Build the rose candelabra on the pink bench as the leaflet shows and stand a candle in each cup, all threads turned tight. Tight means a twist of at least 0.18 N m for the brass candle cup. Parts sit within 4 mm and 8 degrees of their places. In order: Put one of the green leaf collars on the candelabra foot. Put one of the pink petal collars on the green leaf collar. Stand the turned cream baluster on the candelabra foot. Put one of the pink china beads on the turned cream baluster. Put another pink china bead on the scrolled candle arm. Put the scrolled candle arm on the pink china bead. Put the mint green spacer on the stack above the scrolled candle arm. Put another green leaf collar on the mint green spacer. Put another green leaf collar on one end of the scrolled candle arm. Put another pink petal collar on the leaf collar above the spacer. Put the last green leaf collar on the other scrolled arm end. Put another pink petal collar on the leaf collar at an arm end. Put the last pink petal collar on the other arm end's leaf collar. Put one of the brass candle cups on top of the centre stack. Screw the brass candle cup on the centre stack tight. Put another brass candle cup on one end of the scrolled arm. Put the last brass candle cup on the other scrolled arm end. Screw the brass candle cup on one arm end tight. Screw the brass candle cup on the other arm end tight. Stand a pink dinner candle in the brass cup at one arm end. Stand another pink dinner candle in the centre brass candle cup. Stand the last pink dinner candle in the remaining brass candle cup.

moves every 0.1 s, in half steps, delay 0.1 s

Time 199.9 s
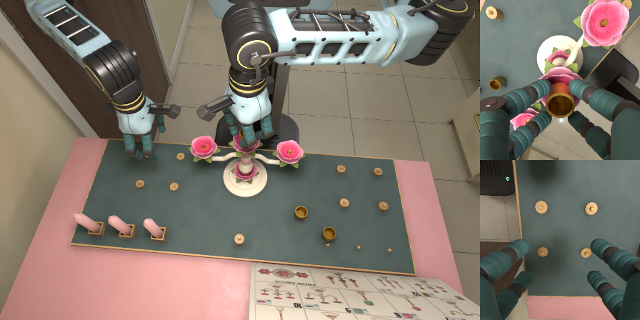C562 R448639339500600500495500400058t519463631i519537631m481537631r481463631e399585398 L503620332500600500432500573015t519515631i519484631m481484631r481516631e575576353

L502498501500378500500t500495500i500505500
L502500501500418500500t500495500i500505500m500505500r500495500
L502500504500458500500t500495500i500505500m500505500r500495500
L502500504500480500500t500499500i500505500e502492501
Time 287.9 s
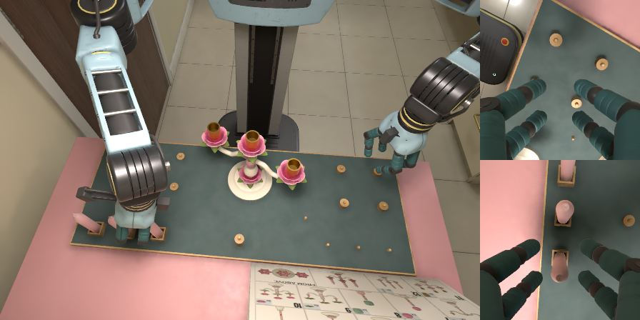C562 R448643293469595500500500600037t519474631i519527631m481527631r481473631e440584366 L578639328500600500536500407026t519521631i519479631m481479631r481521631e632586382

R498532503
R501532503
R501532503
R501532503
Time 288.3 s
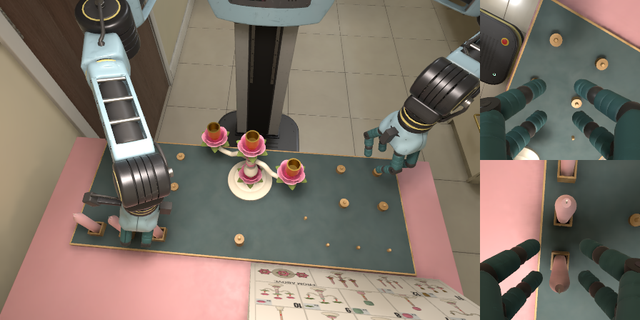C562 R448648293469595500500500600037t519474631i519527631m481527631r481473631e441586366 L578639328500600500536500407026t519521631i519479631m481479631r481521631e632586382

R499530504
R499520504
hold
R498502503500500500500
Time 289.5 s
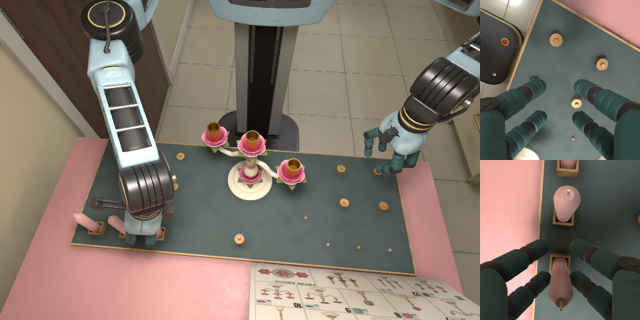C562 R448652293469595500500500600015t519484631i519515630m481517631r481483631e441588366 L578639328500600500536500407026t519521631i519479631m481479631r481521631e632586382

Rt500502499i500496499m500494498r500506498
Rt500505497i500491496m500489495r500512495
Rt500506497i500490496m500488495r500512495
Ri500493497
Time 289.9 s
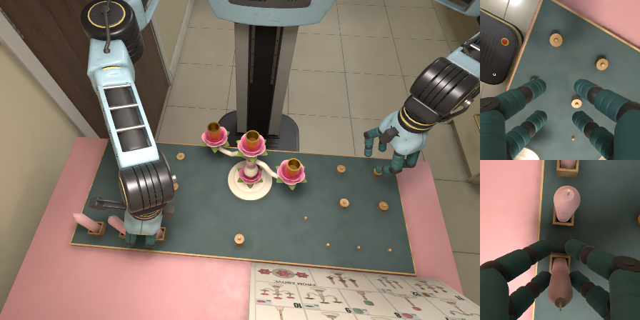C562 R448652293469595500500500600005t519488629i519509628m481516630r481484631e441588366 L578639328500600500536500407026t519521631i519479631m481479631r481521631e632586382

hold
Ri500499500
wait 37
R501492503
R501484503
R501472503
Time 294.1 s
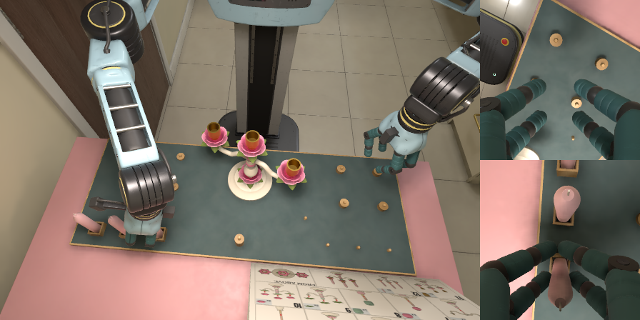C562 R448652293469595500500500600000t518490628i519506627m481516630r481484631e441588366 L578639328500600500536500407026t519521631i519479631m481479631r481521631e632586382

R498464503
R498458503
R498460503
R499470504
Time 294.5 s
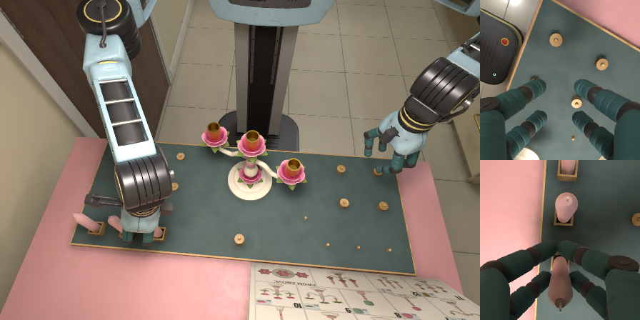C562 R448646293469595500500500600000t518490628i519506627m481516630r481484631e440585366 L578639328500600500536500407026t519521631i519479631m481479631r481521631e632586382

hold
hold
hold
hold
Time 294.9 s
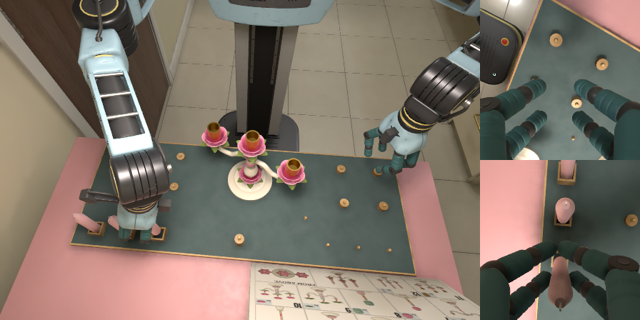C562 R448643293469595500500500600000t518490628i519506627m481516630r481484631e440584366 L578639328500600500536500407026t519521631i519479631m481479631r481521631e632586382

R518488510500494500500
R539476517500486500500
R568458525500474500500
R590446532500466500500
R603436537500462500500
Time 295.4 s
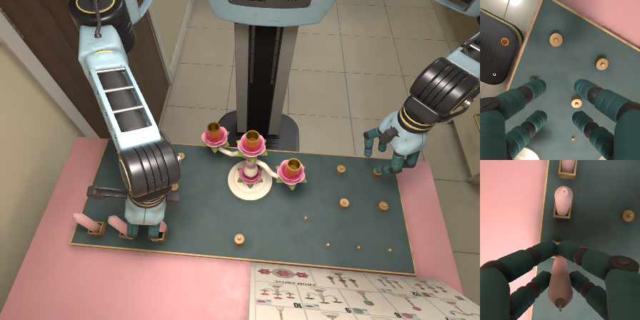C562 R455639295469595497491500600000t518490628i519506627m481516630r481484631e438581366 L578639328500600500536500407026t519521631i519479631m481479631r481521631e632586382

R611432540500460500500
R614430539500458500500
R614430539503458499500
R614432539503458499500
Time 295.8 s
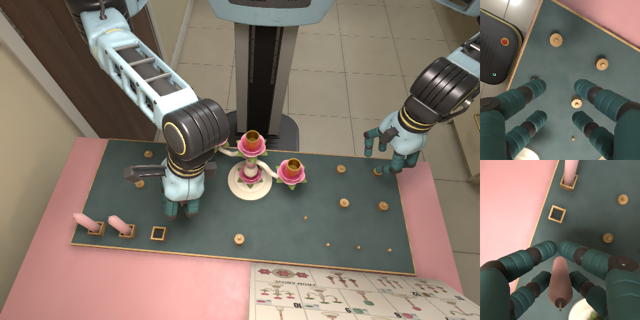C562 R476627302471595488465501594000t518490628i519506627m481516630r481484631e441576366 L578639328500600500536500407026t519521631i519479631m481479631r481521631e632586382

R614432539503458499500
R614432539501458498500
R613430541501458498500
R611432540500458500500
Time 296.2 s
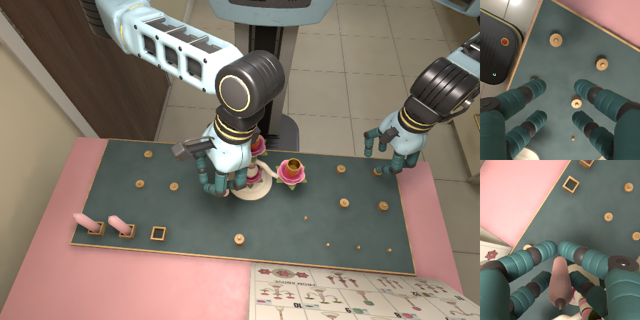C562 R493617307474595483446500584000t518490628i519506627m481516630r481484631e450571365 L578639328500600500536500407026t519521631i519479631m481479631r481521631e632586382

R613434541500458500500 L499498502
R614444546500458500500
R614456553501458498500
R607478563501460498500
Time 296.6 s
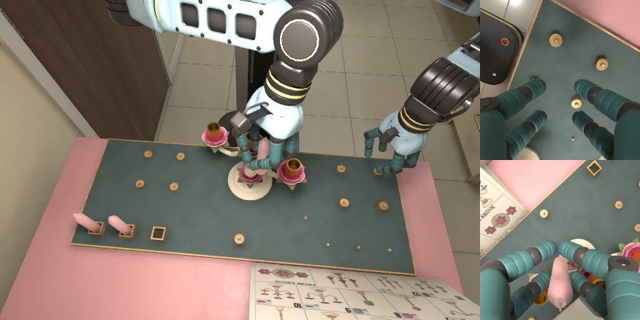C562 R515606314479595477425499566000t518490628i519506627m481516630r481484631e461565365 L578639328500600500536500407026t519521631i519479631m481479631r481521631e632586382

R596494568499464497500
R576506562498472499500
R555510547498480499500
R530508528
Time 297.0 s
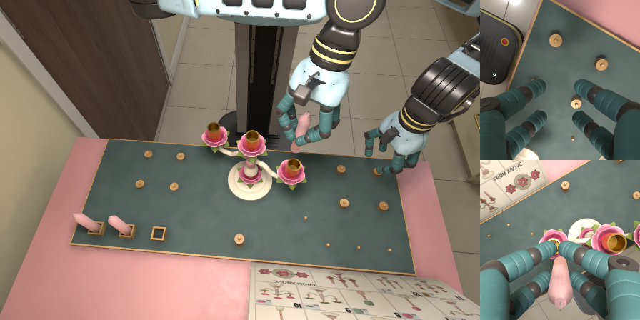C562 R528605323483595473415500553000t518490628i519506627m481516630r481484631e467565366 L578639328500600500536500407026t519521631i519479631m481479631r481521631e632586382

R511504515501494498500
hold
R498500503
hold
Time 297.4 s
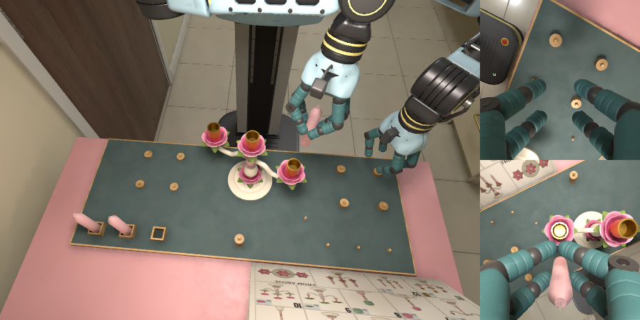C562 R531606326485595473413500550000t518490628i519506627m481516630r481484631e468565366 L578639328500600500536500407026t519521631i519479631m481479631r481521631e632586382

hold
R491498489
R480500472
R470500455
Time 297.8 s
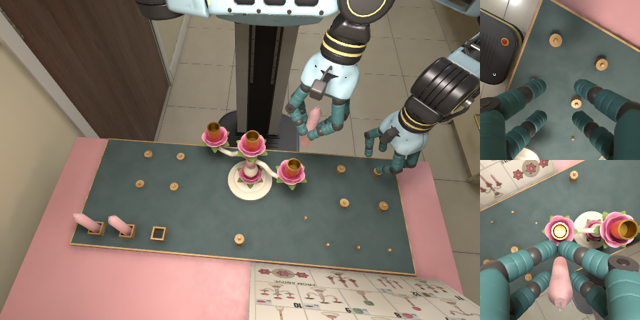C562 R530607324485595473413500550000t518490628i519506627m481516630r481484631e468565366 L578639328500600500536500407026t519521631i519479631m481479631r481521631e632586382

R466502447
R469500453
R476502464
R486504481
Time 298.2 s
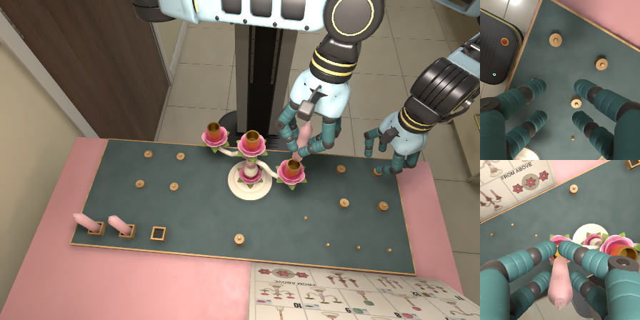C562 R525607315485595473413500550000t518490628i519506627m481516630r481484631e467566366 L578639328500600500536500407026t519521631i519479631m481479631r481521631e632586382

R493510493
R497514501
R498516503
R498516503
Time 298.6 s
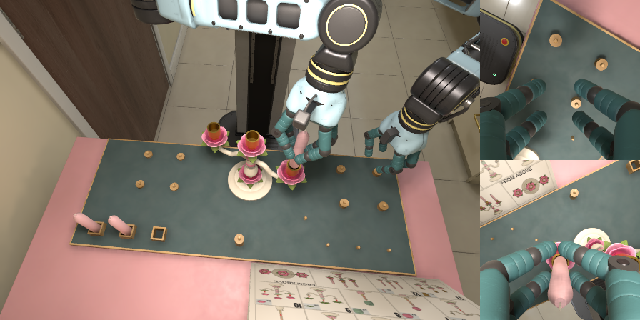C562 R525609314485595473413500549000t518490628i519506627m481516630r481484631e466567365 L578639328500600500536500407026t519521631i519479631m481479631r481521631e632586382

R498514503
hold
R498504503
hold
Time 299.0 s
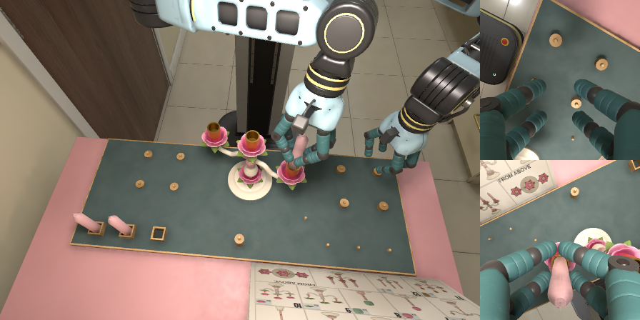C562 R525611314485595473413500550000t518490628i519506627m481516630r481484631e466568365 L578639328500600500536500407026t519521631i519479631m481479631r481521631e632586382

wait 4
R498496503
hold
hold
hold
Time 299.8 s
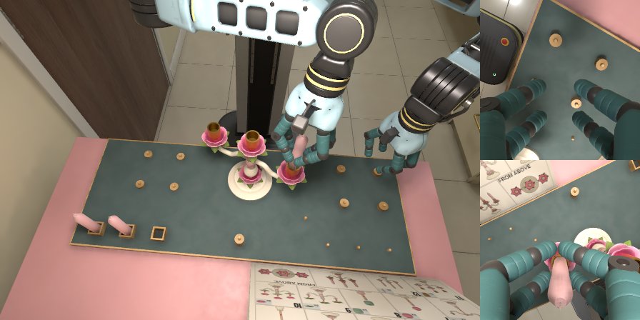C562 R525611314485595473413500550000t518490628i519506627m481516630r481484631e466568365 L578639328500600500536500407026t519521631i519479631m481479631r481521631e632586382

R497504501
R497510501
R498516503
R498516503t500500501
Rt500496502i500505502m500494498r500506498
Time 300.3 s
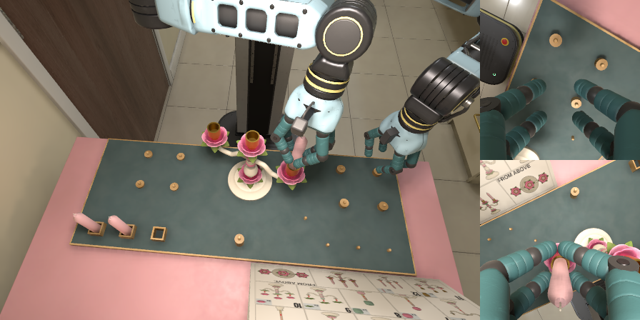C562 R525613314485595473413500550000t518490628i519506627m481516630r481484631e466569365 L578639328500600500536500407026t519521631i519479631m481479631r481521631e632586382

Rt500488503i500514504m500504500r500496500
Rt500484503i500520504m500511501r500489501
Ri500518503m500512501r500488501
Rr500490500
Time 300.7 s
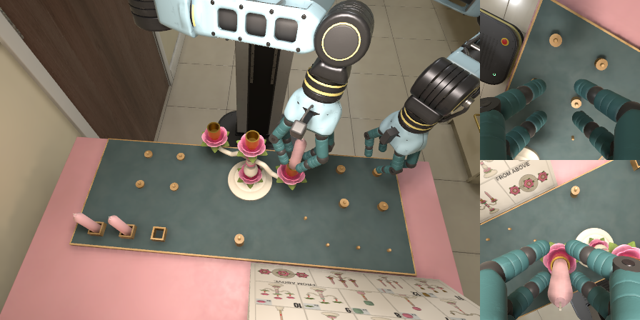C562 R525614314485595473413500550026t518477631i519519631m481521631r481479631e466569365 L578639328500600500536500407026t519521631i519479631m481479631r481521631e632586382

Rt500497500m500504500r500495500
Ri500502500r500499500
R499498504
R506494519
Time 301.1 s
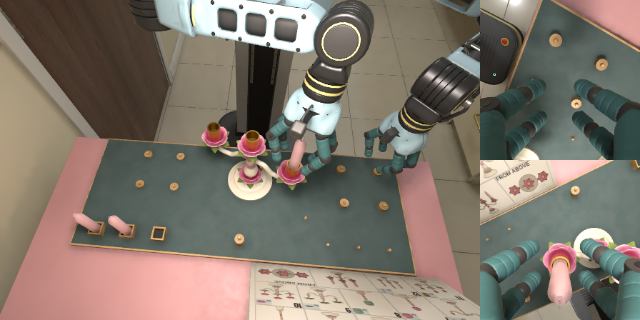C562 R525614314485595473413500550039t518473631i519527631m481527631r481472631e466569365 L578639328500600500536500407026t519521631i519479631m481479631r481521631e632586382

R517488536
R526482554
R531476565t500501500i500499500m500499500r500501500
R522470581500496500500
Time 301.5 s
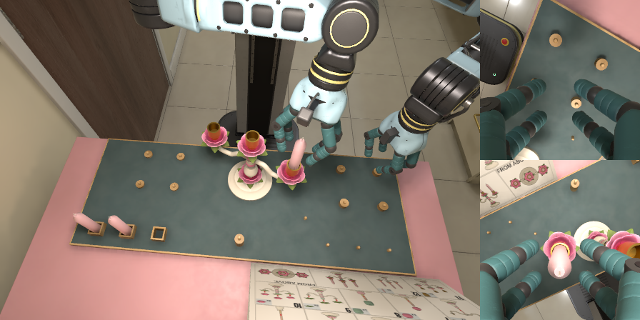C562 R529611321485595473413500550039t518472631i519527631m481527631r481473631e466568365 L578639328500600500536500407026t519521631i519479631m481479631r481521631e632586382

R505464593500490500500e477462506
R470462601502480501500e439454507
R436464597502472501500
R405480568504464501500
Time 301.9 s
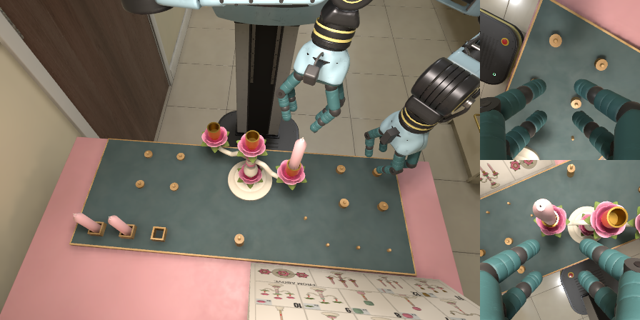C562 R527606336487595470409501541037t518473631i519526631m481527631r481473631e458561366 L578639328500600500536500407026t519521631i519479631m481479631r481521631e632586382

R386498531504460501500
R380518488503458502500
R381532458502458501500
R384540440502460501500
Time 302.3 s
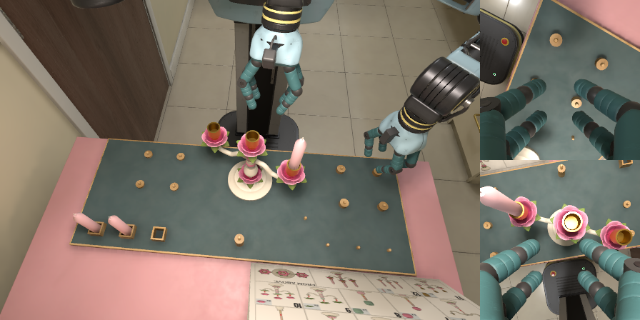C562 R508607337495595469402500518037t518473631i519526631m481527631r481473631e437564369 L578639328500600500536500407026t519521631i519479631m481479631r481521631e632586382

R384542435502460501500
R385542434502462501500
R385540434499462502500
R385542434499462502500
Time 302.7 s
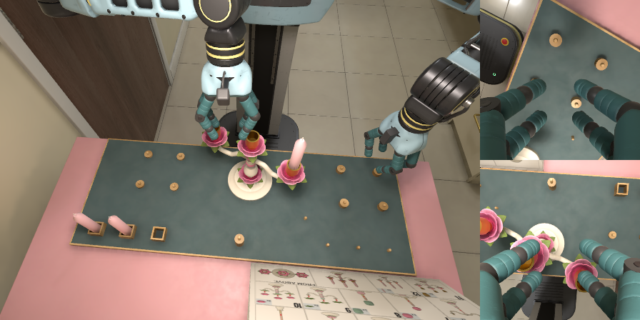C562 R490614326502595470400500496037t518473631i519526631m481527631r481473631e420571376 L578639328500600500536500407026t519521631i519479631m481479631r481521631e632586382

R386542432499462502500
R386542432500460500500
R386540432500460500500
R386540432498460499500
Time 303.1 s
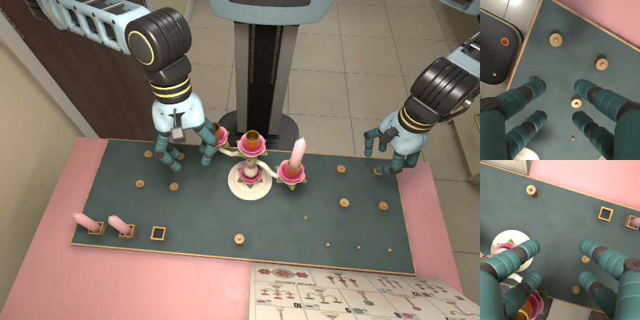C562 R471621314508595471404500473037t518473631i519526631m481527631r481473631e411577383 L578639328500600500536500407026t519521631i519479631m481479631r481521631e632586382

R386540432497462501500
R388540433497462501500
R388540433497462501500
R394538435497462501500
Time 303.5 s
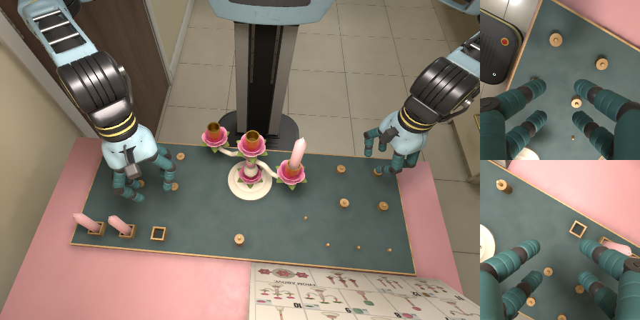C562 R450629301516595474413501450037t518473631i519526631m481527631r481473631e408581385 L578639328500600500536500407026t519521631i519479631m481479631r481521631e632586382

R401536440497464501500
R419530452499472502500
R442522465499480502500
R467512480499488502500
